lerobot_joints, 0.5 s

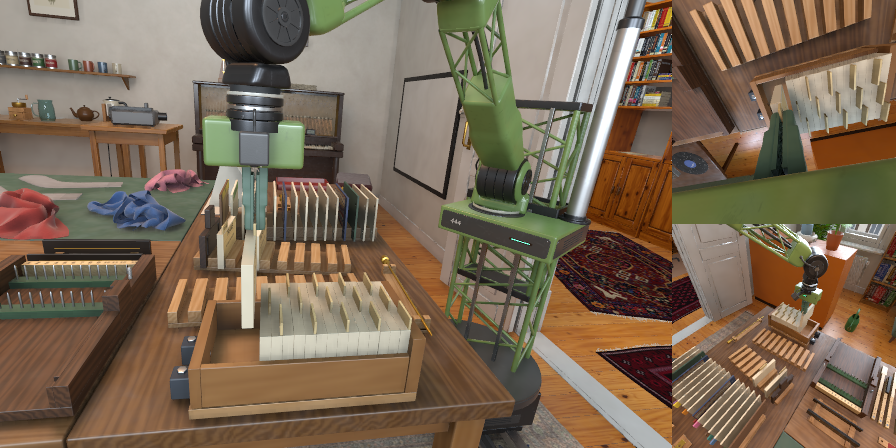R joints -6 46 72 0 62 -52, 1012 102 182, 0 0 -100, -85 53 0, 2. Torso joints 577. Base. Camera 1241 492 346, -65 -69 -31, -74 67 7
{"j1.pos": -6.1, "j2.pos": 46.3, "j3.pos": 72.0, "j4.pos": -0.1, "j5.pos": 61.8, "j6.pos": -51.8, "grip.pos": 2, "t1.pos": 576.8, "forward.pos": 0.0, "left.pos": 0.0, "turn_left.pos": 0.0}

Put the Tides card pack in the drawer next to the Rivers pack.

{"j1.pos": -6.2, "j2.pos": 48.8, "j3.pos": 75.6, "j4.pos": -0.1, "j5.pos": 55.7, "j6.pos": -51.8, "grip.pos": 0, "t1.pos": 576.8, "forward.pos": 0.0, "left.pos": 0.0, "turn_left.pos": 0.0}
